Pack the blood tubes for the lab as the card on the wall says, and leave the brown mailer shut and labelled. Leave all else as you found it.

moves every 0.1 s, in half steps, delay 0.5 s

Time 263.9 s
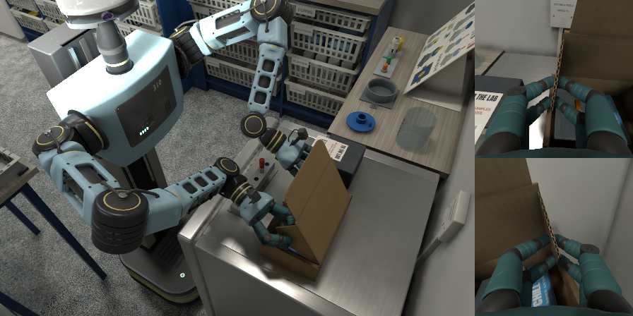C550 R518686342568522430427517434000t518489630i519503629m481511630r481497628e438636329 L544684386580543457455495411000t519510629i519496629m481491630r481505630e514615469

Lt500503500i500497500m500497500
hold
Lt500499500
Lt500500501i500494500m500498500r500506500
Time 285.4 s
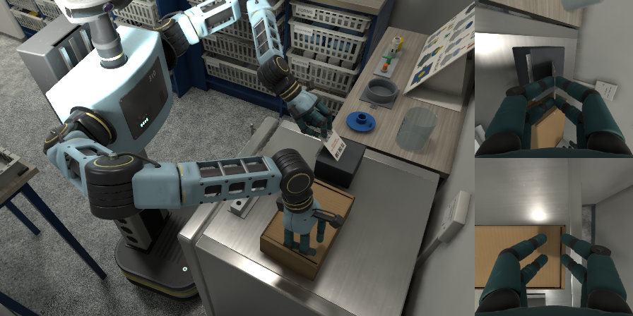C550 R528683339523596485445500417019t519482631i519518631m481518631r481482631e441618334 L550679421564565460556424466000t518507630i519495629m481495629r481507630e501627515

L434502343e484514347
L437506360494502498500e475516360
L445506384i500509496m500508496r500486492
L459506421
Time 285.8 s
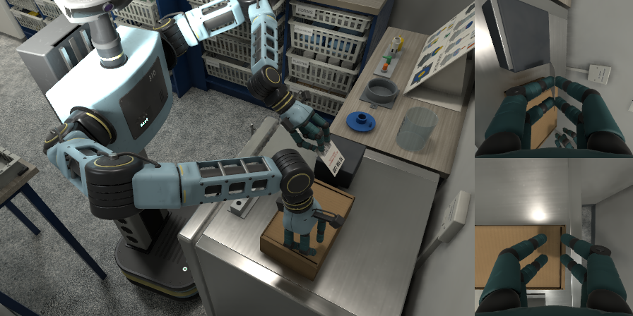C550 R528683339523596485445500417019t519482631i519518631m481518631r481482631e441618334 L541674394567560457549420465000t518507630i519495629m481495629r481507630e505624493

L477502458
hold
hold
hold
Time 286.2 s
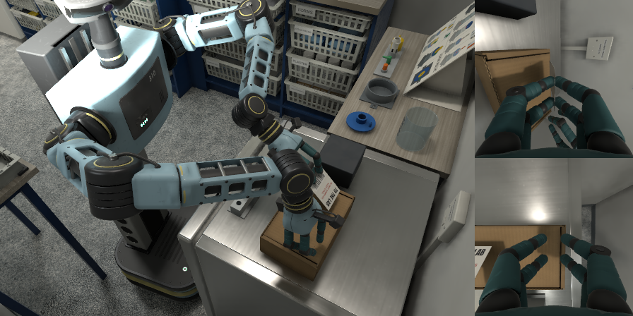C550 R528683339523596486445500417019t519482631i519518631m481518631r481482631e441618334 L533674373568558455548419467000t518507630i519495629m481495629r481507630e502626470

L498500502
hold
hold
L500514504
